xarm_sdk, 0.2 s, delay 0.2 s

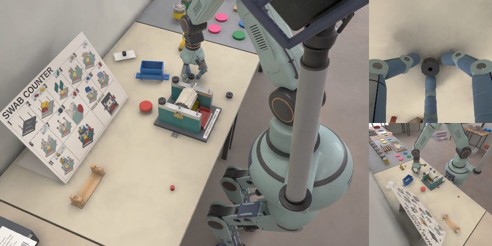R 373 -232 16, 0 0 -100, 97 25 0, 35, tips 0 -25 146, 23 13 147, -22 13 146. Base. Camera 1 784 1013, 23 -60 -77, -92 -39 2
arm.set_servo_cartesian([372.9, -232.0, 15.7, -179.8, -0.1, 104.5])
arm.set_gripper_position(211)
arm.move_thumb(0.0, -25.4, 146.2)
arm.move_index(22.6, 12.8, 146.5)
arm.move_middle(-22.1, 13.0, 146.2)
base.move(0.0, 0.0, 0.0)

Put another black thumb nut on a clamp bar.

arm.set_servo_cartesian([372.9, -232.1, 15.8, -179.8, -0.1, 104.5])
arm.set_gripper_position(42)
arm.move_thumb(0.0, -12.6, 143.7)
arm.move_index(7.9, 4.9, 142.2)
arm.move_middle(-8.2, 4.7, 142.0)
base.move(-0.1, 0.1, 0.0)
